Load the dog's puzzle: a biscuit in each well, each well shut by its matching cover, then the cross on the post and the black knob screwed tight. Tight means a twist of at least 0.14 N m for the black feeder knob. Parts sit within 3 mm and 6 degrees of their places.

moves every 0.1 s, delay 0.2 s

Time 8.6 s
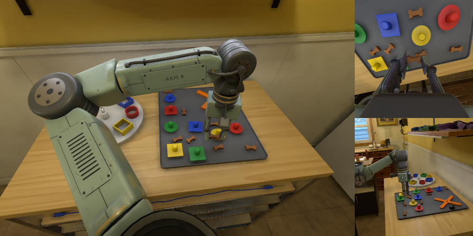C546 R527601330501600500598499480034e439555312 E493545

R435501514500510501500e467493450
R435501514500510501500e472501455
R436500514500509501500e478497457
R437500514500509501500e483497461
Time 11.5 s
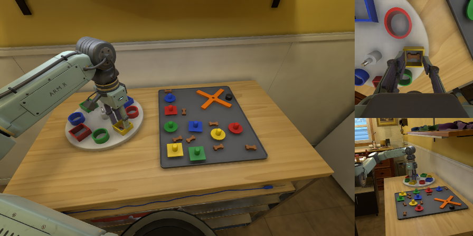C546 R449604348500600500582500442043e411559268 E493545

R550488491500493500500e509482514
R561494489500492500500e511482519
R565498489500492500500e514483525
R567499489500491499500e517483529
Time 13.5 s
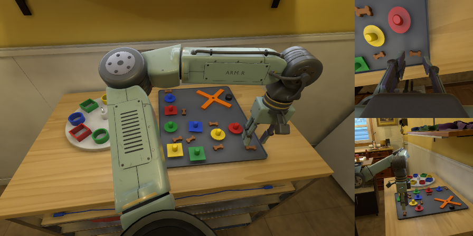C546 R563604327500600500600500492043e473547327 E493545

hold
R499503500
R499506500
R499513500
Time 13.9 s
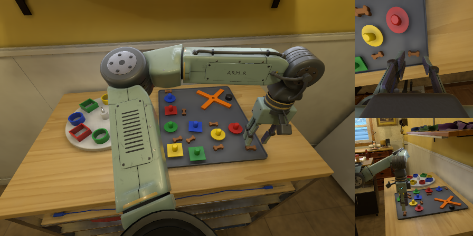C546 R563604327500600500600500492043e473548327 E493545

R500518501
R500519500
R500515500
R500509500
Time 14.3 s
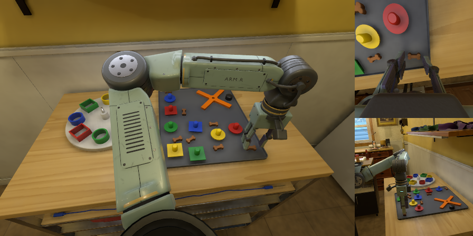C546 R563610327500600500600500492043e473551328 E493545

R500504500500500500489
hold
R500501500
hold
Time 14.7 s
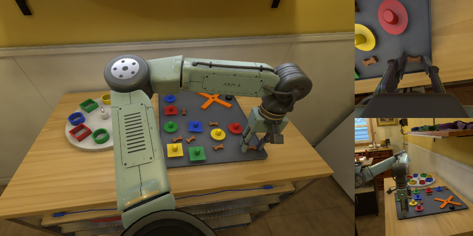C546 R563613327500600500600500492037e473552329 E493545

hold
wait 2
R500492500e501494498
R497483501e498488495
R488474505
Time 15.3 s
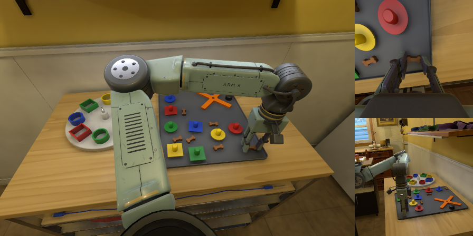C546 R563612327500600500600500492034e473551329 E493545

R475471509499499500500
R459478515499497500500
R448489519500496501500
R441496521500496501500e450506476
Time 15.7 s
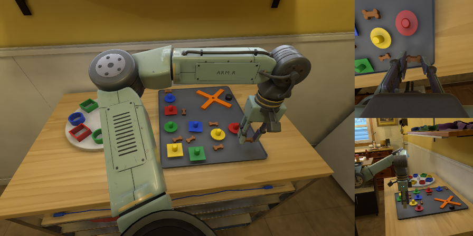C546 R556602329501600500600499493034e468548326 E493545

R438499522500496501500e450508472
R437500523500496500500e453510470
R437501523500496501500e458511470
R438500523500496501500e463511470
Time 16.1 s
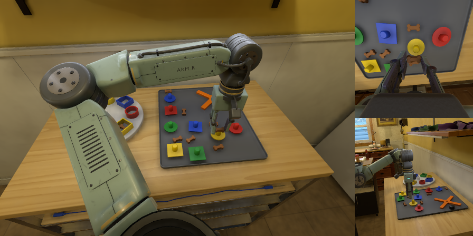C546 R529600339501600500600499499034e443552313 E493545

R438500523500496501500e467511470
R439500522500496500500e471511471
R437501523500496501500e475508472
R438501523500496501500e480495470
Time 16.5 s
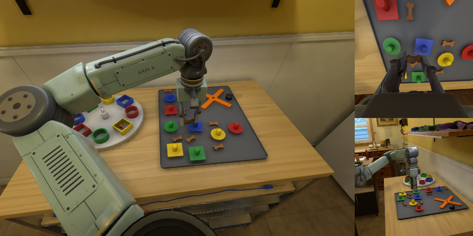C546 R504600349501600500600499505034e429556301 E493545

R439500523500496501500e485489472
R439499523501496501500e487495477
R438500523501496501500e489503483
R442501521500496501500e492505488
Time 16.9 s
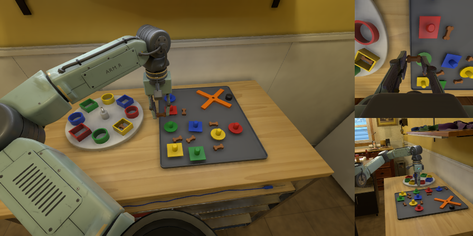C546 R478600359501600500599499511034e421555290 E493545

R446501520500496501500e495504492
R461501515501497501500
R475503509
R488503505
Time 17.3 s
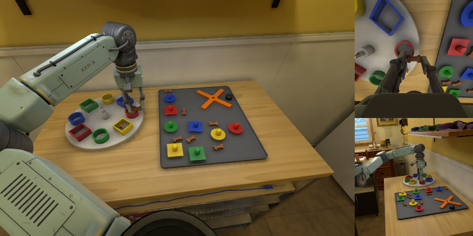C546 R457601367500600500599500516034e419557286 E493545

R497502502500500500500
hold
hold
hold
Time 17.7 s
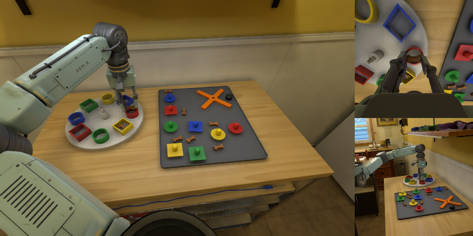C546 R454601368500600500599500516034e418558286 E493545

hold
R500502500500499500500
R500505500
R500507500
R500507500500500500510
R500505500500500500508
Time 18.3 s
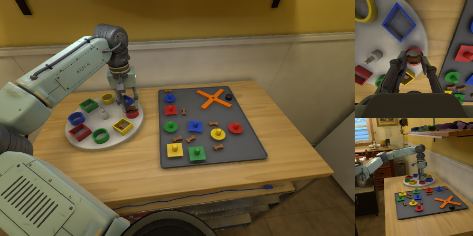C546 R454603368500600500599500517034e418559286 E493545

R500502500
hold
hold
hold
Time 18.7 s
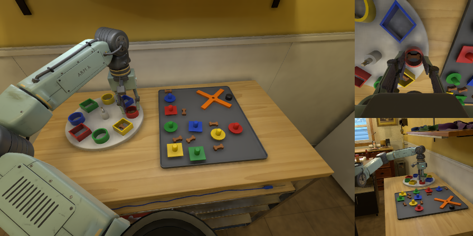C546 R454604368500600500599500517043e418560286 E493545

R507493499
R517488497500501500500
R534488495500502500500e507489508
R548493493500503500500e510489513
R557497492500503500500e513491518
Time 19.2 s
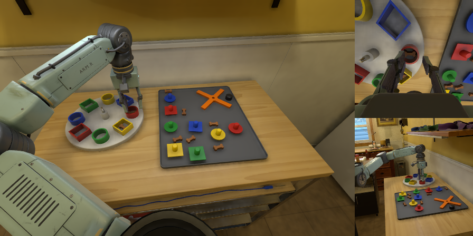C546 R461601367500600500599500516043e419557288 E493545

R560499491500503500500e516493522
R563500491500504500500e518495525
R562500491500504500500e521495527
R564501490500504499500e524494528
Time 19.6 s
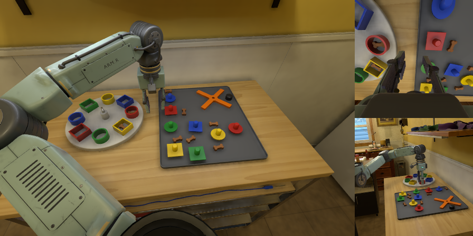C546 R485600363499600500599501511043e426554296 E493545

R563502491500503499500e527494529
R561504491500503499500e530495529
R561505491499504499500e533495529
R560506491500504499500
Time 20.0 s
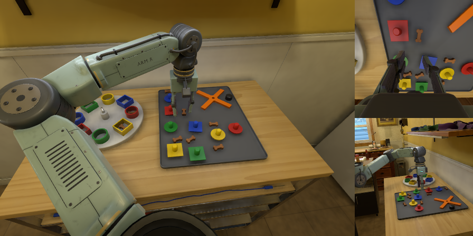C546 R511601359499600501600500506043e437552308 E493545

R555505492500503500500
R539504494500502500500
R526503497
R512501499
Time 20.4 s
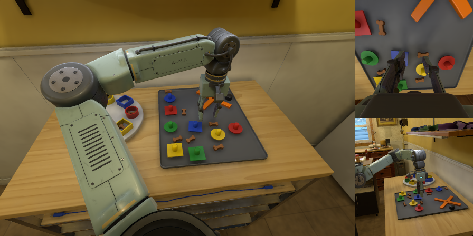C546 R531603355499600500600501502043e448550317 E493545

hold
hold
hold
R500503500
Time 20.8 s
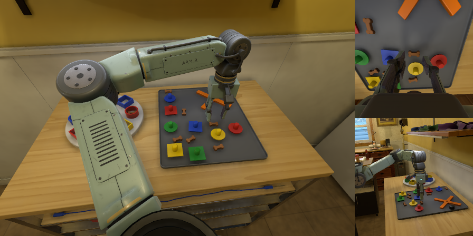C546 R536603355500600500600500501043e453551320 E493545

R500507500500501500500
R500514500
R500518500500501500500e498506501
R499519500e497505500
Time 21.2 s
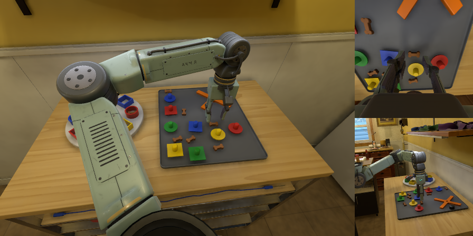C546 R536606355500600500600500501043e453552320 E493545

R499515500
R500509499
R500504500500500500489
R500501500
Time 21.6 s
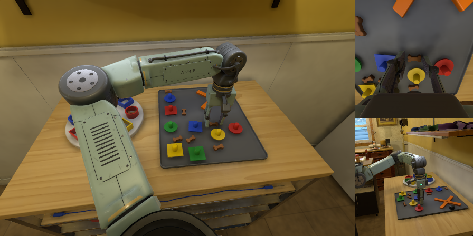C546 R536612355500600500600500500043e452554321 E493545

R500501500
R500501500
hold
hold
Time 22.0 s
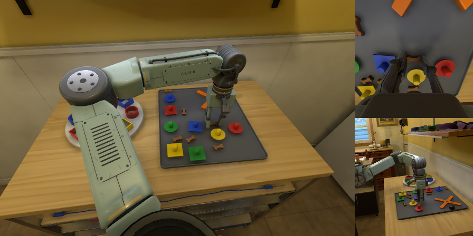C546 R536613355500600500600500500034e452555321 E493545

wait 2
R500492501
R497483501
R486474504500496500500
R473472508500492500500
R456478514500487500500e475490479
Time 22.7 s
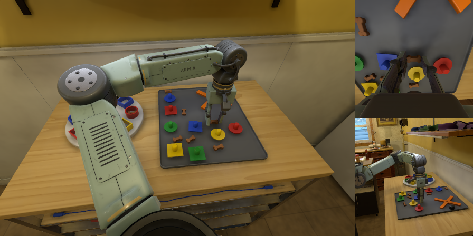C546 R535608355500600500600500500034e452553320 E493545

R443489518500483500500e469495474
R433496521500480500500e467499472
R432499522500480500500e470503473
R431500522500480501500e474503475
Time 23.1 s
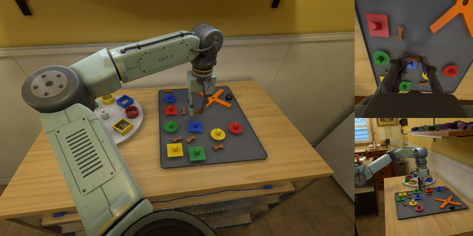C546 R512601362501600500597499524034e439550310 E493545

R432501521500480501500e479501477
R431500522500479501500e482501479
R433500521500480500500e486503484
R433500521500480501500e489503487
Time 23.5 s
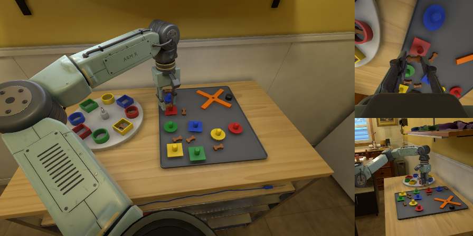C546 R484600372500600500586500551034e430551300 E493545

R433501521501481501500e492502490
R435500521501481501500e496502495
R442501519500483501500e499503499
R456502515500487501500
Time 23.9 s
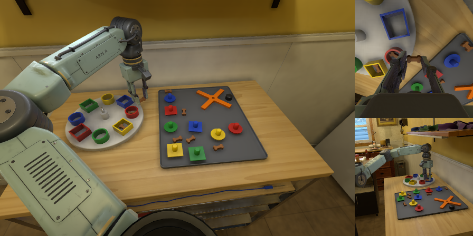C546 R457601380501600500569500573034e426553296 E493545

R473504509501492501500
R488503505501496501500
hold
hold
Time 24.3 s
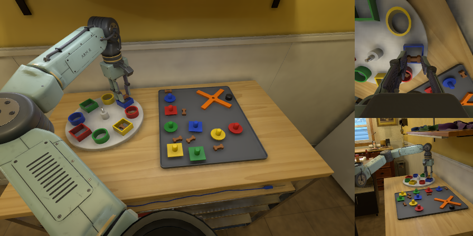C546 R443602385500600500558500582034e426554297 E493545

hold
hold
R501502500
R501505500
R500507500
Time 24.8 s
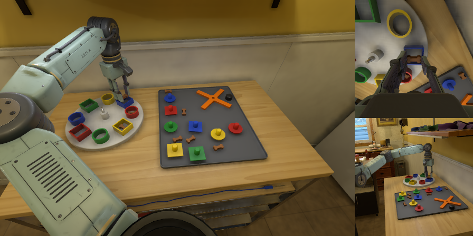C546 R443602385500600500558500582034e426554297 E493545

R500507500500500500510
R500504499500500500508
hold
hold
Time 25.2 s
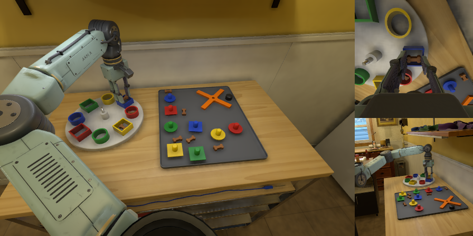C546 R443604385500600500558500582035e426555297 E493545

hold
hold
R509494499500498500500
R520489497500494500500
R539490493500490500500e505488501
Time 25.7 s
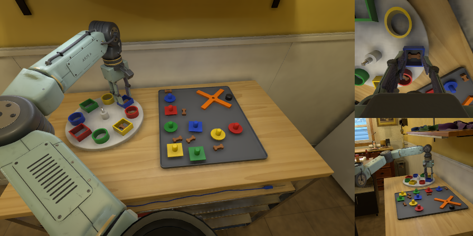C546 R443604385500600500558500582043e426555297 E493545

R554494490500486500500e507487503
R565498488500483500500e510488507
R569499488500481499500e513490511
R571501488500481499500e517489515
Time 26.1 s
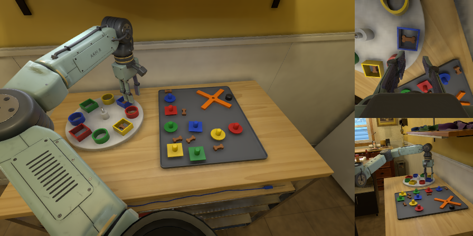C546 R461601381499600500544500590043e429550298 E493545

R570503488500481499500e520490518
R569505487500482499500e521497522
R561505489499484500500e519508523
R546504492500487499500
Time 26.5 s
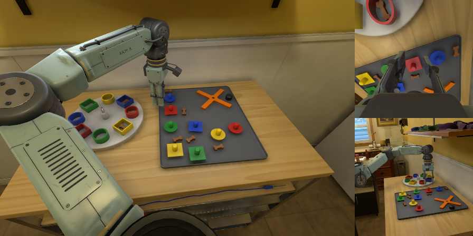C546 R490602376499600500518500598043e436547305 E493545

R529504495500492499500
R513502497500496499500
R505501499
hold
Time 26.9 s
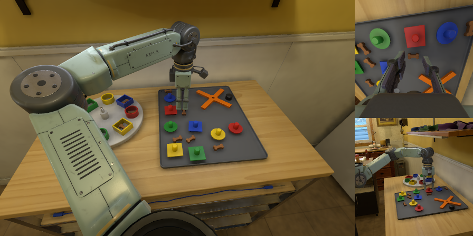C546 R507603373500600500503500600043e441548311 E493545

R499500500500500500500
R499500500
R499502500
R500506501
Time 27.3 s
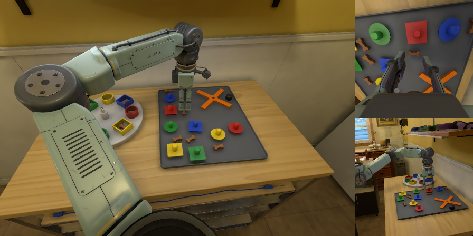C546 R507603372500600500502500600043e441549311 E493545

R500513501
R500519500
R500519500
R499515500
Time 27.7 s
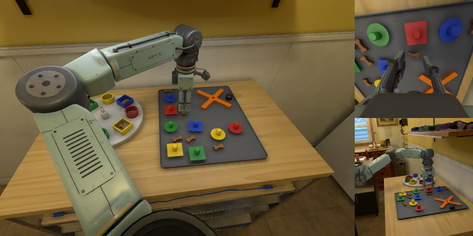C546 R507607373500600500502500600043e441551311 E493545

R500509500
R500504500500500500489
R500502500
hold
